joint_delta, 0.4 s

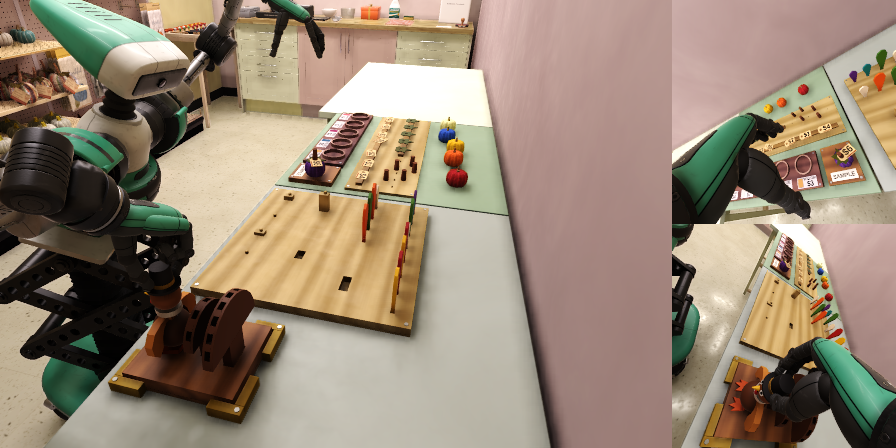R joints 100 105 -49 92 131 -103 -57, 373 -492 141, 0 1 -100, 50 87 1, 24, tips 15 27 125, 24 65 126, 6 66 126, -10 40 66, -22 39 60. L joints 155 47 -82 91 95 -104 45, 519 197 312, 0 0 -100, -100 0 0, 96, tips 15 12 123, 21 -106 124, 4 -106 125, -13 -107 122, -28 -104 102. Torso joints 86. Base. Camera 600 -957 502, 2 86 -52, 100 -1 2

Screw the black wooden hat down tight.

R497511485507501512491483t502516495i499490498m499490496r500500495l501501496 L500497500498500500501500 B500500500
